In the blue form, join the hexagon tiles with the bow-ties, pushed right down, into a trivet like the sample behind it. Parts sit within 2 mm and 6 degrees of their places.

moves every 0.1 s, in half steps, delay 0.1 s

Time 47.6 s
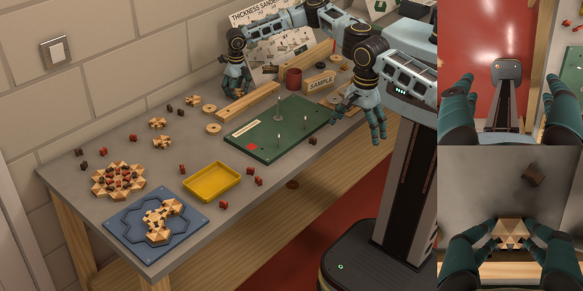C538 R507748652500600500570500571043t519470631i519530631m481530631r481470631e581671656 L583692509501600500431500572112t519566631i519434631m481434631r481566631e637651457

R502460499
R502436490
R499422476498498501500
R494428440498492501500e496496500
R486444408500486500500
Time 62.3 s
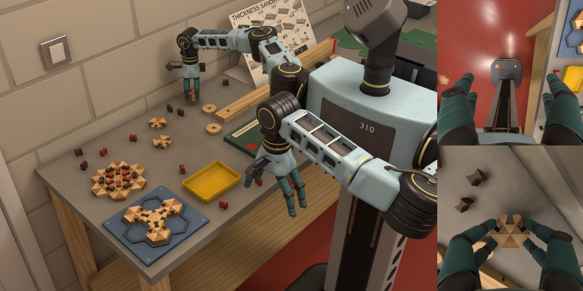C538 R465738639499600500499500600042t519471631i519529631m481528631r481472631e530671598 L523692449501600500430500572112t519566631i519434631m481434631r481566631e577650397

R453458401500506504500e505484502
R445476382498506505500e500488500
R446488375498506505500e493494499
R451494372498506505500e490496498
R458496371498506505500e486502498
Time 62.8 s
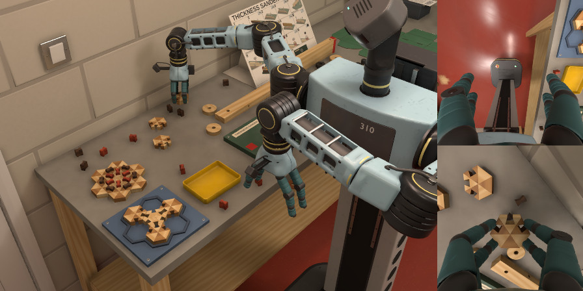C538 R455732618496600501503499600042t519471631i519529631m481528631r481472631e531668598 L522692449501600500430500572112t519566631i519434631m481434631r481566631e577650397

R463496368498506505500
R466498366497506506500
R471498366498506505500m500495499r500505499
R474498364498506505500e465502493
R479498364498506505500e460506492
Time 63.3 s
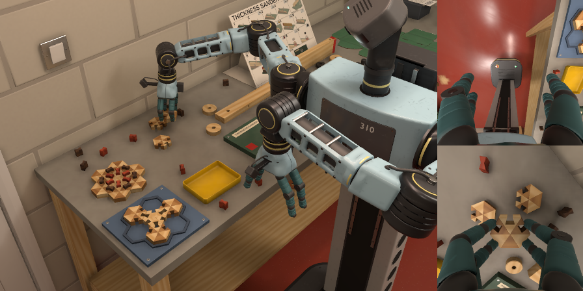C538 R447732590492600501508499600041t519471631i519529631m481527630r481473631e527667598 L523692449501600500430500572112t519566631i519434631m481434631r481566631e577650397

R483498364498506505500
R488498364498506505500
R493498366498506505500
R499498363498506505500
R503496363498506505500e441504477
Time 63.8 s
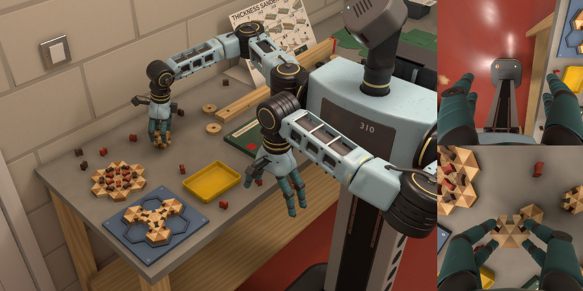C538 R443732561489599502513499599041t519471631i519529631m481527630r481473631e518667595 L522692449501600500430500572112t519566631i519434631m481434631r481566631e577650397

R508496363498506505500e436510472
R511498366498506505500
R517498367499506507500
R521498367501506506500
R527496366501508506500
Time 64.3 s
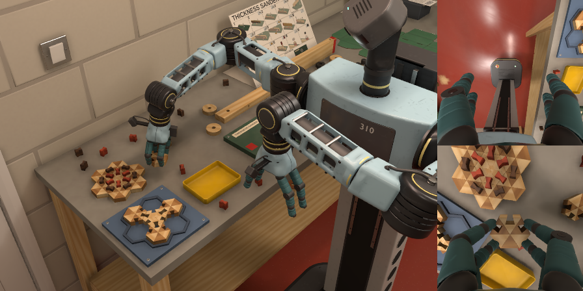C538 R445732529484599503518500598041t519471631i519529631m481526630r481474630e501669587 L522692449501600500430500572112t519566631i519434631m481434631r481566631e577650397

R532496366500508504500
R535498369498508505500
R541498371498506505500
R544498373499506507500m500498500r500503500
R547502378501506506500
